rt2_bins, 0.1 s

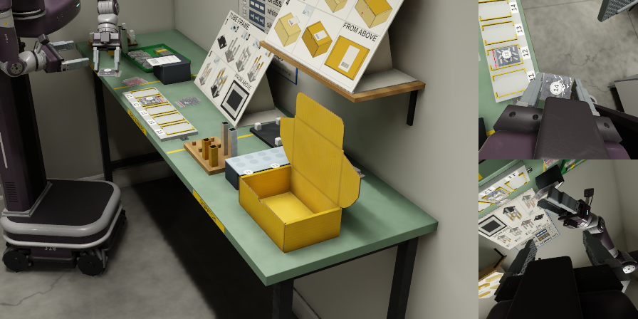R 235 -236 989, 69 72 -7, -67 68 31, 94. L 305 -156 911, 7 -63 -77, -99 -11 0, 59. Base. Camera 923 -2142 1658, -7 87 -48, 100 8 0

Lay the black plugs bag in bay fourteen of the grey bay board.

0 128 128 128 128 128 128 0 126 123 124 128 128 124 98 128 128 128
